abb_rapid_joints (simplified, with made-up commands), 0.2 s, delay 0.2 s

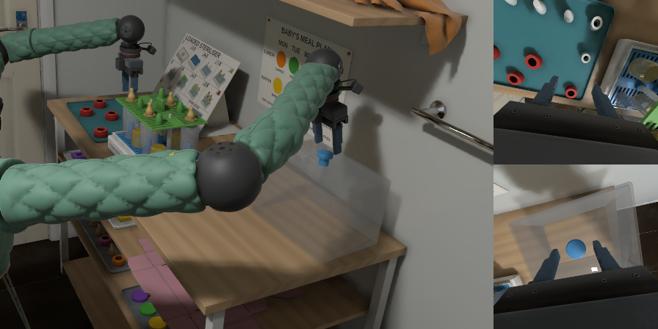R joints 107 30 -92 81 -86 87 -143, 930 -104 244, 25 6 -97, 24 -97 0, 64. L joints -41 88 59 121 98 -106 43, 533 577 150, 0 0 -100, 22 -98 0, 64. Torso joints 474. Camera 257 -1306 798, 32 85 -42, 94 -31 10
T_ROB_R: MoveAbsJ [107.2,30.4,-92.0,81.3,-85.9,86.6,-142.5], v10, fine, tool0;
T_ROB_R: g_MoveTo 63.5;
T_ROB_L: MoveAbsJ [-40.6,88.0,58.6,120.7,97.9,-106.0,43.0], v10, fine, tool0;
T_ROB_L: g_MoveTo 64.3;
Set_torso [474.4];

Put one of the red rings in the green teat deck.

T_ROB_R: MoveAbsJ [107.1,30.4,-92.0,81.3,-85.9,86.5,-142.6], v10, fine, tool0;
T_ROB_L: MoveAbsJ [-45.6,79.5,60.3,118.3,89.8,-105.8,32.5], v300, fine, tool0;
Set_torso [475.7];
